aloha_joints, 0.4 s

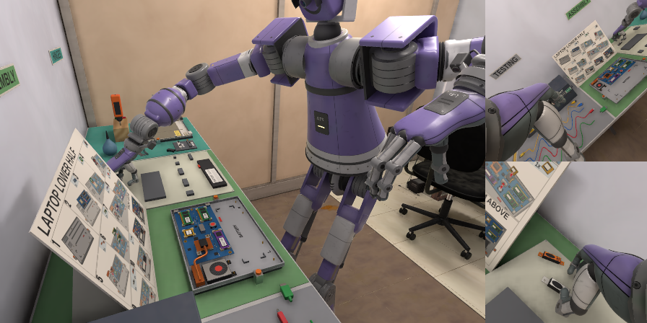R joints 77 61 -82 77 53 -34 40, 562 -393 28, 0 0 -100, 100 -10 0, 19, tips 17 23 107, 17 70 108, 6 43 74, -10 40 66. L joints 86 116 -58 127 112 -55 -14, 324 381 316, 0 0 -100, -90 44 0, 96, tips 15 12 123, 21 -106 124, 4 -106 125, -13 -107 122. Torso joints 477. Base. Camera 750 538 528, -54 -72 -43, -80 60 -1
[1.494, 2.022, -1.021, 2.220, 1.960, -0.959, -0.245, 1.00, 0.015, 0.012, 0.123, 0.021, -0.106, 0.124, 0.004, -0.106, 0.125, -0.013, -0.107, 0.122, 1.348, 1.060, -1.440, 1.346, 0.932, -0.586, 0.706, 0.20, 0.017, 0.023, 0.107, 0.017, 0.070, 0.108, 0.006, 0.043, 0.074, -0.010, 0.040, 0.066, 0.477, 0.000, 0.000, 0.000]

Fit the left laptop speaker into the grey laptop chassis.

[1.494, 2.022, -1.020, 2.219, 1.960, -0.959, -0.246, 1.00, 0.015, 0.012, 0.123, 0.021, -0.106, 0.124, 0.004, -0.106, 0.125, -0.013, -0.107, 0.122, 1.343, 1.056, -1.439, 1.342, 0.921, -0.582, 0.715, 0.19, 0.017, 0.023, 0.107, 0.017, 0.070, 0.108, 0.006, 0.043, 0.075, -0.010, 0.040, 0.066, 0.477, 0.000, 0.000, 0.000]
